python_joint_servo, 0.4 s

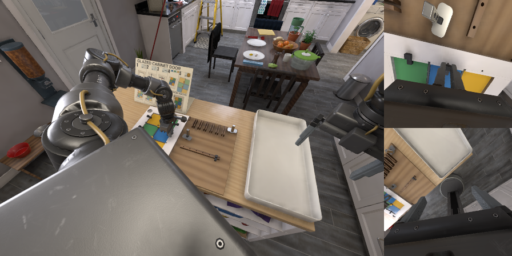R joints 144 -4 -133 106 -30 41 -159, 457 -25 1305, 0 0 -100, 0 -100 0, 110. L joints 72 74 -110 101 -54 -11 -128, 362 532 939, 0 0 -100, -88 -47 0, 13. Torso joints 926. Base. Head 48 50. Camera 102 58 1617, 43 48 -77, 74 -67 0
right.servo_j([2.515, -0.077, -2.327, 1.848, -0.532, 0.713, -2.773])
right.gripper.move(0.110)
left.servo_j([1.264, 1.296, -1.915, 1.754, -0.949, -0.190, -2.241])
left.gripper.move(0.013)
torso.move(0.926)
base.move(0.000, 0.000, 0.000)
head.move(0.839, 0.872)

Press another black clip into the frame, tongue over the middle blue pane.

left.servo_j([1.256, 1.292, -1.916, 1.751, -0.941, -0.192, -2.240])
left.gripper.move(0.000)
head.move(0.837, 0.872)
